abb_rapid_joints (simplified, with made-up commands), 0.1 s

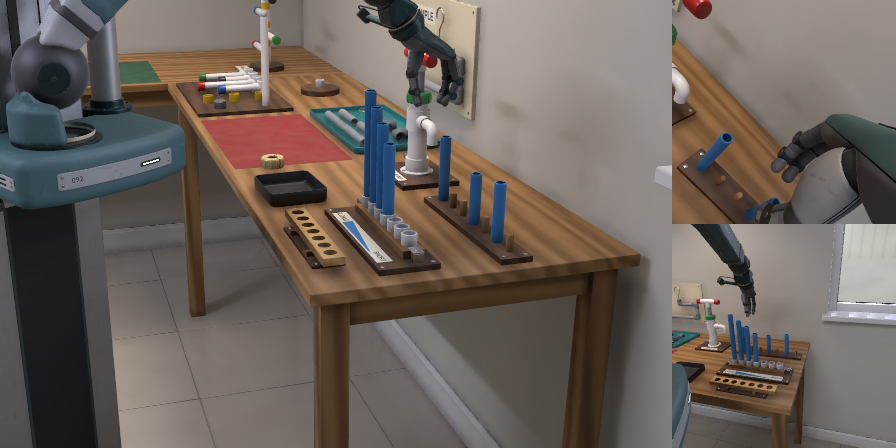R joints -65 34 86 23 0, 329 603 1039, 0 0 -100, 43 90 -1, 33, tips 15 22 124, 24 71 125, 6 71 125. Torso joints 652. Base. Camera 1358 -743 1408, -64 68 -34, 73 69 0
MoveAbsJ [-64.6,34.4,85.8,23.1,0.0], v10, fine, tool0;
g_MoveTo 33.4;
Set_thumb [15.4,22.5,124.3];
Set_index [24.0,70.7,125.4];
Set_middle [6.4,70.9,125.5];
Set_torso [651.6];
Set_base [0.0,0.0,0.0];

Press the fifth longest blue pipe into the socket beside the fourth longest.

MoveAbsJ [-67.6,40.6,75.8,26.4,0.1], v400, fine, tool0;
Set_thumb [15.5,21.8,124.4];
Set_index [24.0,71.4,125.4];
Set_middle [6.3,70.7,125.5];
Set_base [0.1,0.0,0.0];
